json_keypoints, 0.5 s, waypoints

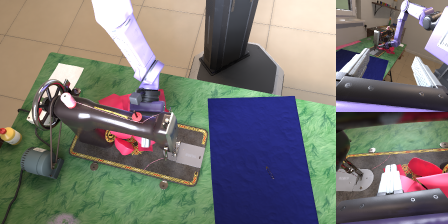R 298 -608 31, 71 -51 -49, -58 -81 0, 0. L 464 35 330, -39 -92 -7, -92 39 2, 94. Camera 604 -628 839, -40 14 -91, 49 87 -9
{"right": {"points": [213.2, -546.9, 89.1, 304.2, -599.8, 30.6, 292.5, -616.1, 30.5]}, "left": {"points": [511.2, 144.7, 338.5, 412.0, 56.8, 331.3, 516.9, 12.3, 328.9]}}

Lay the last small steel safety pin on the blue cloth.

{"right": {"points": [207.2, -541.5, 107.2, 298.7, -593.5, 48.6, 286.1, -611.0, 48.5]}, "left": {"points": [511.2, 144.9, 338.6, 411.9, 57.0, 331.4, 516.8, 12.6, 329.0]}}
